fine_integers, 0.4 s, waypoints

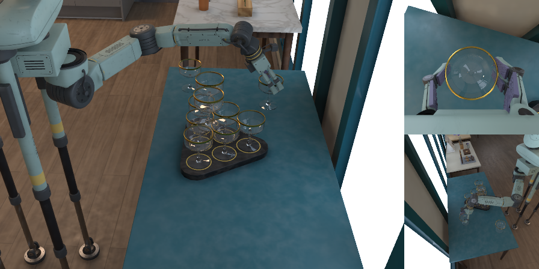R 917 213 121, 53 10 -84, 19 -98 0, 89. Base. Camera 575 -1188 933, 4 80 -60, 100 -5 1
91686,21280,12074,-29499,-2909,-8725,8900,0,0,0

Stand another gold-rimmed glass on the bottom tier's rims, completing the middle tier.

86088,12968,22293,-29660,-2201,-8724,8522,-13,-4,0
